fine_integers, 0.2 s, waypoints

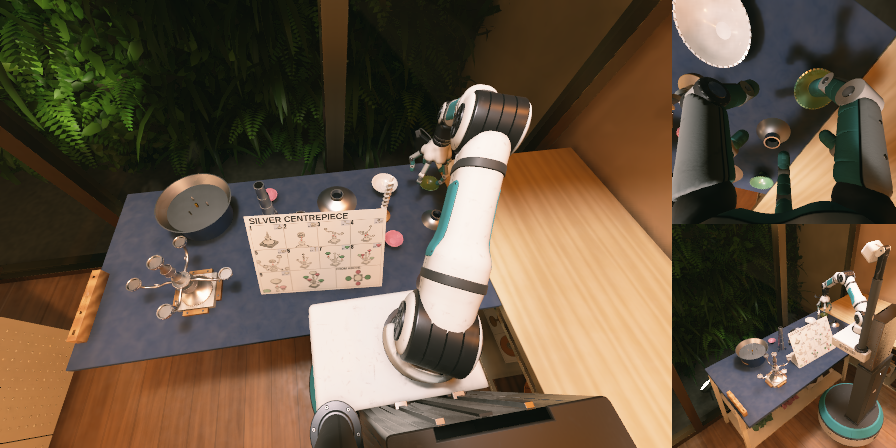R 653 -274 144, 0 1 -100, -48 -88 0, 99, tips 0 -58 147, 55 -18 147, 34 46 147, -34 47 147, -55 -18 147. Base. Camera 11 175 896, 52 -7 -85, -14 -99 0
65269,-27442,14386,-30385,7766,95,9906,0,-5751,14680,5488,-1800,14673,3372,4648,14659,-3404,4653,14656,-5464,-1798,14680,0,0,0

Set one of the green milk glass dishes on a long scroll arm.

67112,-30259,10366,-30418,7773,-36,9959,0,-5749,14680,5455,-1811,14673,3386,4682,14661,-3431,4677,14657,-5463,-1796,14679,-8,15,-1
